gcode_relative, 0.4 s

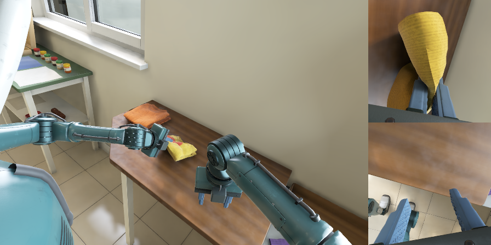R 455 -154 132, 17 0 -99, 50 -86 8, 57. L 599 128 87, 82 0 -57, 57 0 82, 8. Base. Camera 97 -248 614, 70 44 -56, 60 -79 12

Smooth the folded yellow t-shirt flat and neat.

T2 G91 G1 X-49.1 Y-0.4 Z-38.4 A0.2 B-1.6 C0.4 S6.8
